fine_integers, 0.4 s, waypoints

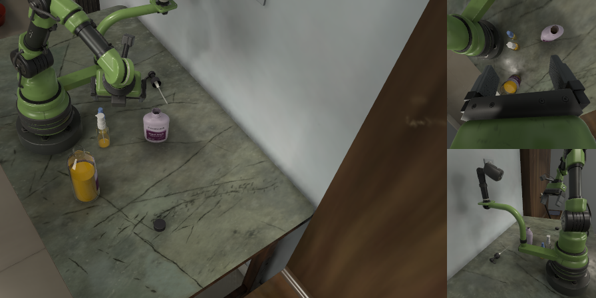R 210 124 280, -49 20 -85, 49 87 -7, 94. Camera 933 -220 1067, -45 45 -77, 59 80 12
21033,12396,28015,-6774,-25014,-951,9400

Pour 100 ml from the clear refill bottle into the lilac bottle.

22741,8397,25912,-9120,-22184,-2975,9400
